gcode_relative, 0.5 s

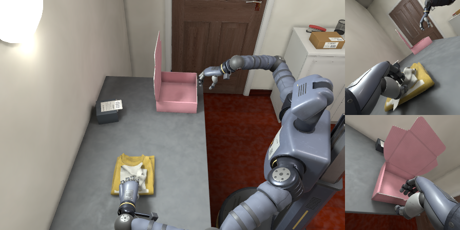R 524 -287 965, 17 0 -99, 98 1 17, 39, tips 15 20 124, 21 74 125, 4 74 125, -13 75 122, -28 76 109. L 623 361 852, 24 -55 -80, -33 73 -60, 8, tips 15 -35 124, 21 -59 125, 4 -58 125, -12 -59 122, -28 -60 109. Base. Camera 255 853 1879, 27 -66 -70, -92 -39 1

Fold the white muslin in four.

T1 G91 G1 X0.0 Y0.0 Z0.0 A0.0 B0.0 C0.0 S39.2
T2 G91 G1 X-1.1 Y0.5 Z3.6 A0.0 B0.0 C0.0 S19.2
T2 M100 (thumb) -0.2 4.2 0.0
T2 M100 (index) 0.0 -4.2 -0.1
T2 M100 (middle) 0.0 -4.2 0.0
T2 M100 (ring) 0.0 -4.1 0.0
T2 M100 (little) 0.0 -4.3 0.0
